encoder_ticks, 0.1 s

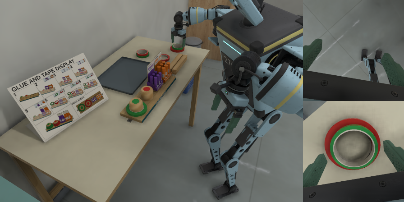R joints 119 127 -106 94 83 -82 -56, 110 -722 52, -3 -1 -100, -42 91 0, 105. L joints 125 73 -78 125 99 -102 -134, 395 341 287, 20 1 -98, -12 -99 -3, 110. Torso joints 458. Base. Camera 779 807 833, -21 -74 -64, -96 29 -3
3396,3489,838,3118,2989,1115,1409,105,3466,2877,1163,3469,3175,888,524,110,458,0,0,2048

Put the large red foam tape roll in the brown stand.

3402,3486,808,3111,2985,1143,1403,105,3467,2877,1164,3469,3176,887,524,110,457,0,0,2048
